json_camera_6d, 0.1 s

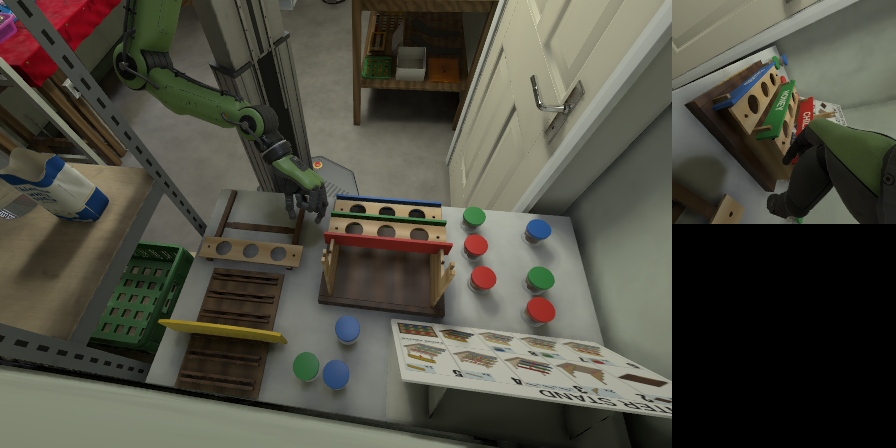R -69 -18 735, -7 92 39, 96 16 -22, 28, tips 15 17 124, 15 76 125, 6 43 74, -10 40 66. Base. Camera 741, -6 -52 -85
{"arm": {"position": [-0.069, -0.018, 0.735], "rotation": [0.264, -0.362, 0.894, 0.962, 0.162, -0.219], "gripper": 0.028, "thumb": [0.015, 0.017, 0.124], "index": [0.015, 0.076, 0.125], "middle": [0.006, 0.043, 0.074], "ring": [-0.010, 0.040, 0.066]}, "base": [0.000, 0.000, 0.000]}

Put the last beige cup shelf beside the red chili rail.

{"arm": {"position": [-0.111, 0.006, 0.755], "rotation": [0.208, -0.359, 0.910, 0.976, 0.144, -0.166], "gripper": 0.028, "thumb": [0.015, 0.017, 0.124], "index": [0.015, 0.076, 0.125], "middle": [0.006, 0.043, 0.073], "ring": [-0.010, 0.040, 0.066]}, "base": [0.000, 0.000, 0.000]}
